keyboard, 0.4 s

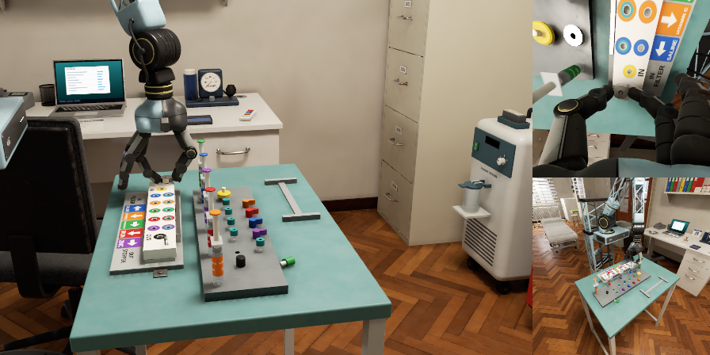R -233 406 1161, 0 100 1, -98 0 -21, 22, tips 0 -25 176, 30 95 176, 0 21 178, -30 94 176. Camera 466, 0 34 94, 100 1 0

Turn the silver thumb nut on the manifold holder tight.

> s1 q29 z3 thumb 0 -5 1 middle 0 6 1
